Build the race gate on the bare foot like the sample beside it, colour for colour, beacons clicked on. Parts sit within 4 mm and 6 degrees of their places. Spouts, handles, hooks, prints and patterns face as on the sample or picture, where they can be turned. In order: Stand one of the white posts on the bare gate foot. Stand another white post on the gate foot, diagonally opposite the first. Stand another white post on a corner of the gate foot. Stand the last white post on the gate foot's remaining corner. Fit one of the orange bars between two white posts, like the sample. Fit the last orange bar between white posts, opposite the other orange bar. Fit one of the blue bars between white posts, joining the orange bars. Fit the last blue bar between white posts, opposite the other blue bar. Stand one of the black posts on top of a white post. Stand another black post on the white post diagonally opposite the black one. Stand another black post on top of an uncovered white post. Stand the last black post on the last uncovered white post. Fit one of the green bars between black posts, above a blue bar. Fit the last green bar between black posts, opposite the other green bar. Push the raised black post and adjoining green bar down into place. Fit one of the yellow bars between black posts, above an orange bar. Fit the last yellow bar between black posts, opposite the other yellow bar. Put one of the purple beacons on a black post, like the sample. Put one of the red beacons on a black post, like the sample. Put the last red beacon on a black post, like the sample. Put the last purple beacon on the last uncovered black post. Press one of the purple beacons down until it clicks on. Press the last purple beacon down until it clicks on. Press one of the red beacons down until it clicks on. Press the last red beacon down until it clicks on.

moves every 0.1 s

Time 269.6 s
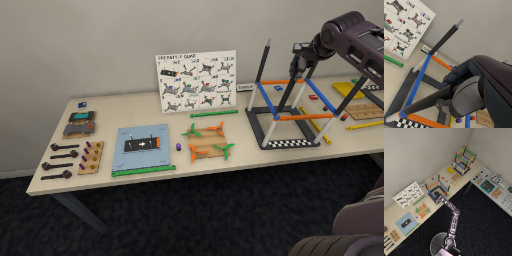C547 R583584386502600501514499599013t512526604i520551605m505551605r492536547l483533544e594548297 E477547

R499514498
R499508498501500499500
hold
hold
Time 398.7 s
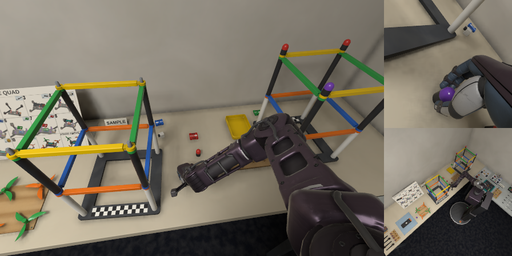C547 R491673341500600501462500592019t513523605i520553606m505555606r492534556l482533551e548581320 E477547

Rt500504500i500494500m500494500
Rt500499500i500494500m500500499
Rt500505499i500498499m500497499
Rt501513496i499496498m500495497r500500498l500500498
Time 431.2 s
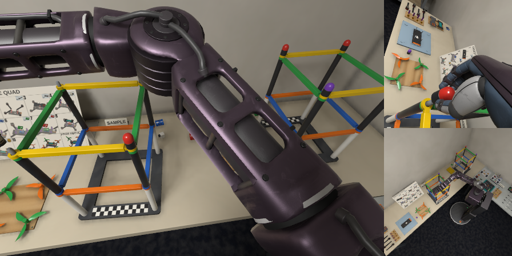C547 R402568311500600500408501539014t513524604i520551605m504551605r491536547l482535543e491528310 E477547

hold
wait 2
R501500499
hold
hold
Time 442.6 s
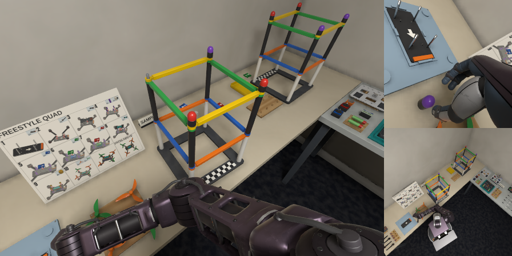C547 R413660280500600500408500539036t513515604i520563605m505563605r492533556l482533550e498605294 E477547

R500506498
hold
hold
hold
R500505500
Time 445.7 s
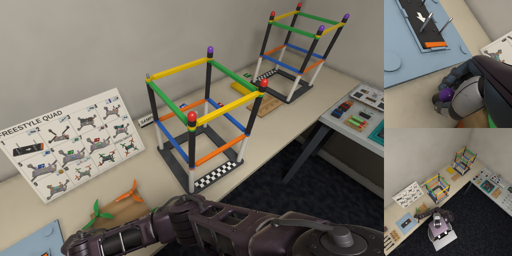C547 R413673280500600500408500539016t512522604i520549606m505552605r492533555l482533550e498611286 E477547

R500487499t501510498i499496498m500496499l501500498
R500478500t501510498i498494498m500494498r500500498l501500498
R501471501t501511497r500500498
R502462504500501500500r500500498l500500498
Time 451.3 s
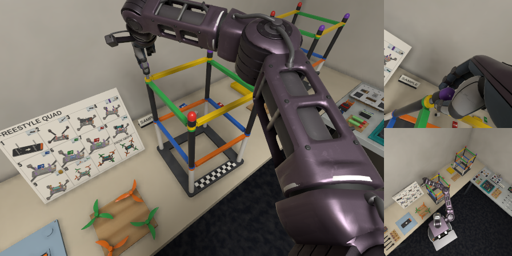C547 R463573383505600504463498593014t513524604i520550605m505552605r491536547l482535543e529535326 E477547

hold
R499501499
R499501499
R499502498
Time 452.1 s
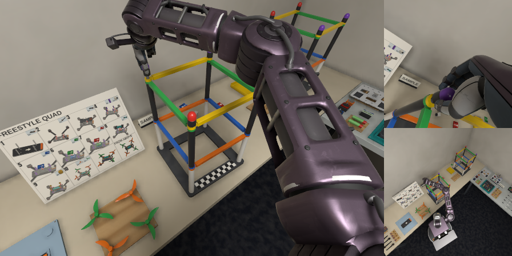C547 R463574383505600504463498593014t513524604i520550605m504551605r491536547l482535543e529536326 E477547

hold
R499501499
R499503499
R499504499
R500505499
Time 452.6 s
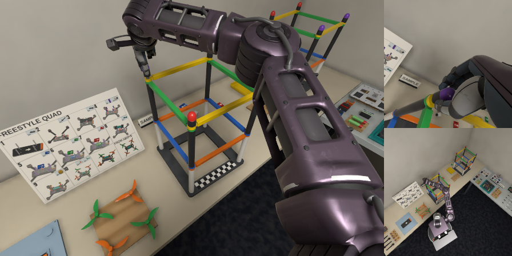C547 R463575383505600504463498593014t513524604i520550605m504551605r491536547l482535543e529536326 E477547

R500505500
R500505500
R499503500
hold
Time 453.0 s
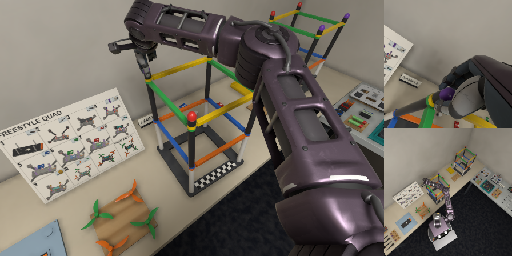C547 R463577384505600504463498593014t513524604i520550605m504551605r491536547l482535543e529537326 E477547

hold
hold
Rt500505499i500498500m500496499
R500498498t501500500i500499500m500499500
Rt500498500i500502500m500502500
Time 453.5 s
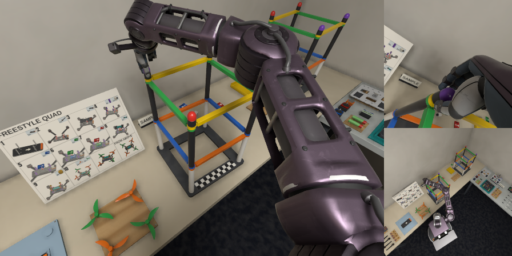C547 R463577384505600504462498593016t513522605i521550605m504552605r491536547l482535543e529537326 E477547

R499498499t500496500i500504500m500504500
R499498499t500491500i501513500m500511500r500500501l500500501
R499496498i500512500m500511500r500500503l501498502
R500491498t500496500m501508500r500498505l500498504
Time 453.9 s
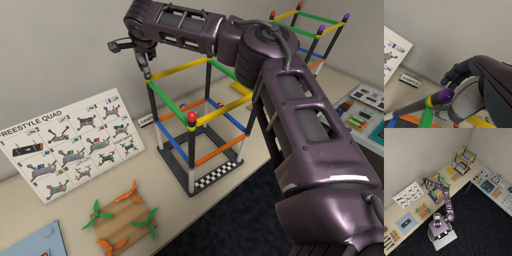C547 R463576384505600504462498593035t513514605i521562605m504562605r491536549l482534544e529537326 E477547

R500485498i499503500m501503500r500499503l500499503
R499481499r500498503l500500502
R499483498r500499503l500501503
R499494498
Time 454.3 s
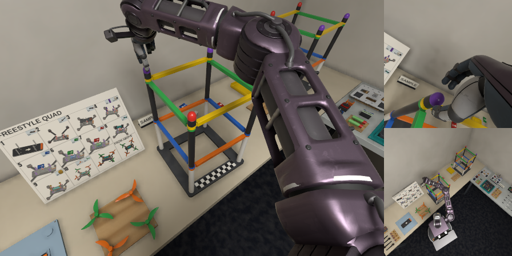C547 R463570384505600504462498593036t513515605i520563605m505564605r491534553l481533548e528534325 E477547

R499505498
R500508499r500500502
R500504499
hold
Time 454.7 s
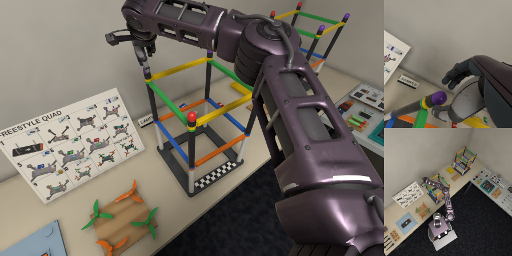C547 R463572384505600504463498593036t513515605i520563605m505564605r491534556l481534549e528535326 E477547

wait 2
Rt503502500i500504500l501499500
Rt524514498i501516499m500511502r500500504l500500501
Rt541532488i502535493m500533501r499506527l500500514
Rt541548474i502549480m499550491r496540545l494517534
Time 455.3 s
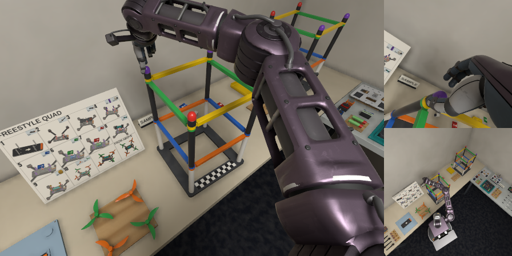C547 R463572384505600504463498593038t534526603i521579605m505575608r492533562l482533552e528535326 E477547

Rt519556463i501541478m498552480r494577530l486552532
Rt497546466i500523483r494579504l483565512
Rt488528480i500508492m499516487r498551485l488552493
Rt489512491i500503496m500506494r500518488l496523488
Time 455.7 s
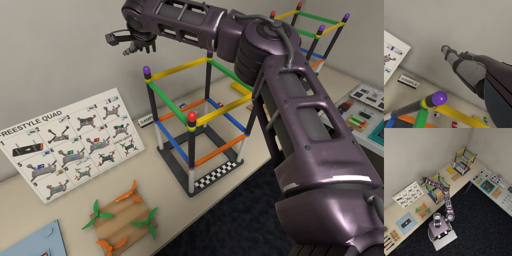C547 R463572384505600504463498593027t553583564i522618584m504626589r485613590l466593580e528535326 E477547

Rt494504498r500508493l501508494
R497501500503500501500r500505495l501505495
R495505502508498504500t498501501r500504496e508502501
R492510504512497508500t499501500
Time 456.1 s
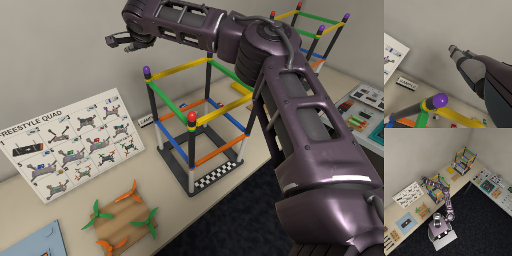C547 R463573385503600509462493592025t547587563i522620581m504629586r485621583l467602573e529536326 E477547

R491512505515496510500
R490513505516495511500
R489513506517495511500
R491515504514496509500
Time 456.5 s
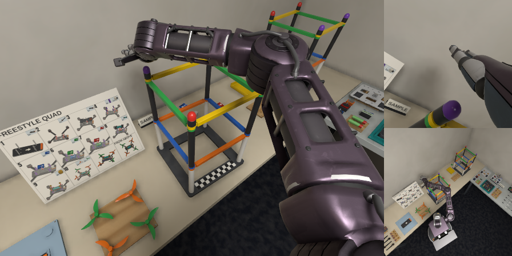C547 R458578388488595529459469586024t547587562i522620581m504629586r485621582l467603572e535542327 E477547

R493517502510497507500
R496517501506498504500
R498516500
R499513499
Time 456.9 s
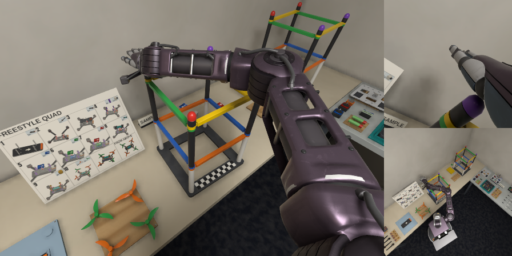C547 R456584390481591538459458581024t547587562i522620581m504629586r485621582l467603572e537548327 E477547

R499511498
R499509498
R500508499e499502500
R500507500
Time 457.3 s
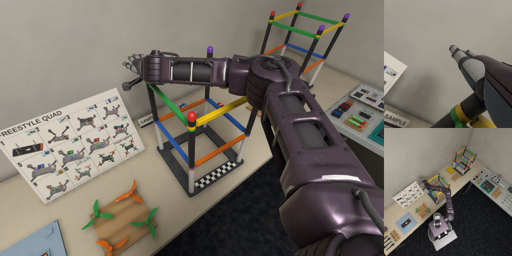C547 R456588390481591538459458581024t547587562i522620581m504629586r485621582l467603572e536551327 E477547

R499507500
R499510501
R499512502
R499515503
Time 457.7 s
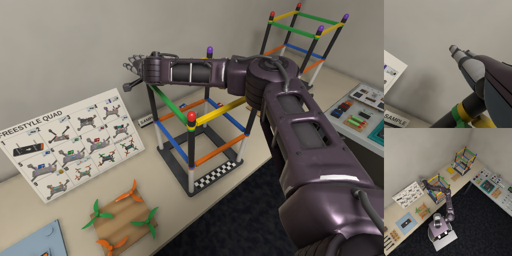C547 R456589391481591538459458581024t547587562i522620581m504629586r485621582l467603572e535551328 E477547

R499518503
R499518503
R499518503
R499515503
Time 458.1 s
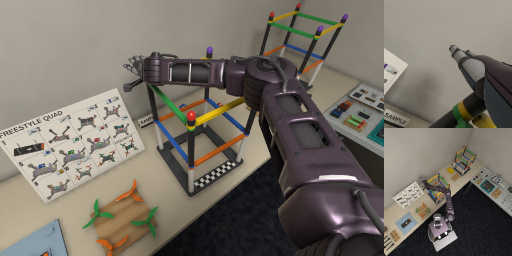C547 R456590391482591538458458581024t547587562i522620581m504629586r485621582l467603572e535551329 E477547

R499509502
R499503501
R499496500
R500494499
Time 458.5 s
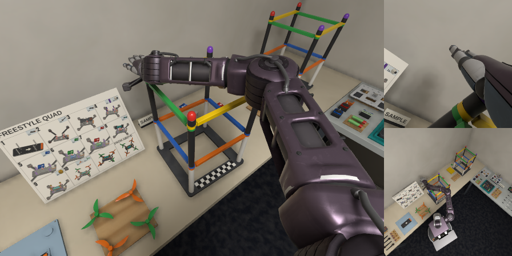C547 R456589390482591537458459581024t547587562i522620581m504629586r485621582l467603572e536551328 E477547

R500494498
hold
hold
hold
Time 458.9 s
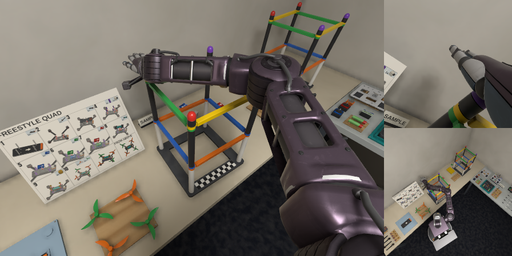C547 R457588390481591538459458581024t547587562i522620581m504629586r485621582l467603572e537550327 E477547

R499498499
R499494499
R499487498e499489500
R501481499
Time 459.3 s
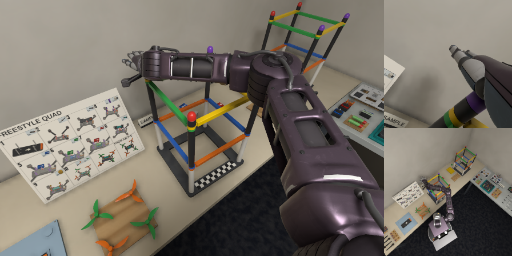C547 R456585390481591538459458581024t547587562i522620581m504629586r485621582l467603572e537549327 E477547

R507476503500501500500
R515476509500503500500
R527481517500505500500
R537488524500507500500
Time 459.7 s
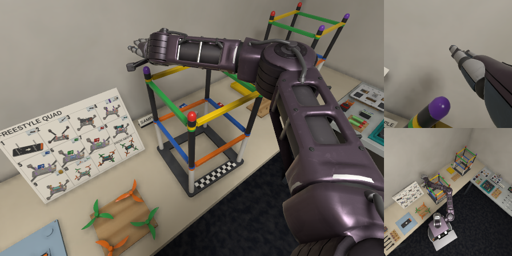C547 R464577395483591539463458583024t547587562i522620581m504629586r485621582l467603572e540544327 E477547

R545494529500509500500
R548497532500510500500e516499498
R548499532500509500500e514498498
R546499530501508500500
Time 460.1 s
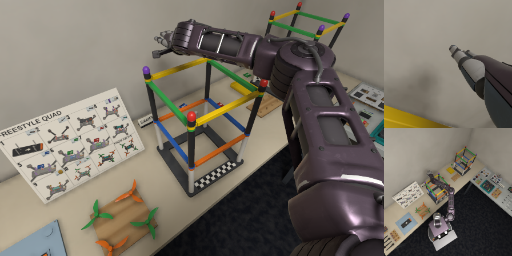C547 R483576407488591540473458587024t547587562i522620581m504629586r485621582l467603572e546544326 E477547

R542498527501508500500
R538498524501508500500
R534499522500507500500
R530500520500506500500
